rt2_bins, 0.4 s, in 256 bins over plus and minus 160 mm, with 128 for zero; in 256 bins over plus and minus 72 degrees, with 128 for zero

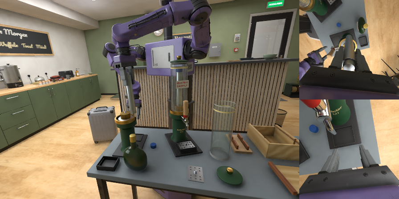R 400 -55 122, 39 23 -89, 50 -87 -1, 56. L 531 109 396, -1 7 -100, 100 9 0, 31. Base. Camera 924 621 498, -69 -67 -29, -68 73 -7

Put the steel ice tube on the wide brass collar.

0 128 128 128 128 128 128 103 132 102 127 123 127 153 255 128 128 128
